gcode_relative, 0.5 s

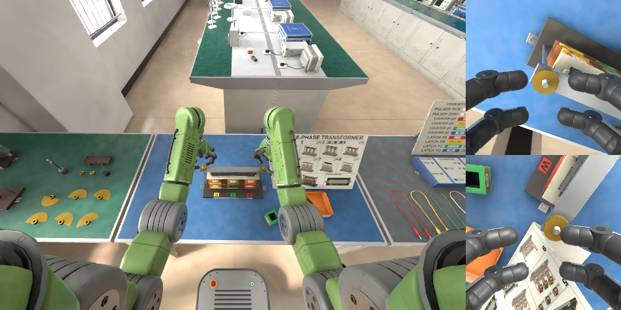R 534 -147 1052, -1 0 -100, 85 53 -1, 33, tips 18 -27 131, 18 22 131, -18 22 131, -18 -22 131. L 548 137 1045, 0 0 -100, 40 -92 0, 32, tips 18 27 131, 18 -21 131, -18 -21 131, -18 21 131. Base. Head 0 52. Camera 110 0 1674, 61 0 -79, 0 -100 0

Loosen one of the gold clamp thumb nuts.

T1 G91 G1 X10.5 Y14.3 Z-6.2 A-0.2 B0.0 C-3.6 S9.1
T1 M100 (thumb) 0.0 8.9 -1.9
T1 M100 (index) 0.0 -6.9 -2.7
T1 M100 (middle) 0.0 -6.9 -2.7
T1 M100 (ring) 0.0 6.9 -2.7
T2 G91 G1 X0.5 Y0.4 Z-0.1 A0.0 B0.0 C0.0 S10.5
T2 M100 (thumb) 0.0 -7.3 -3.3
T2 M100 (index) 0.0 6.6 -3.2
T2 M100 (middle) 0.0 6.6 -3.2
T2 M100 (ring) 0.0 -7.0 -4.1
